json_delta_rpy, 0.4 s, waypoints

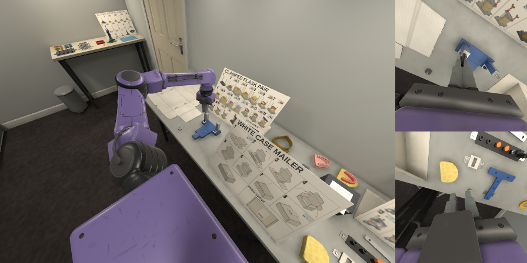R 410 -300 212, 0 1 -100, 48 -87 0, 20. L 494 497 129, 1 0 -100, 38 -92 0, 4. Base. Head 52 52. Camera 95 59 673, 38 49 -79, 79 -61 0

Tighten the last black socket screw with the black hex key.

{"right": {"position": {"x": 0.8, "y": 0.6, "z": 0.0}}, "left": {"position": {"x": -0.3, "y": -1.0, "z": -3.3}, "rotation": {"roll": -0.1, "pitch": 0.2, "yaw": -25.9}, "grip": 0.00}, "head": {"pan": -0.1, "tilt": 0.0}}
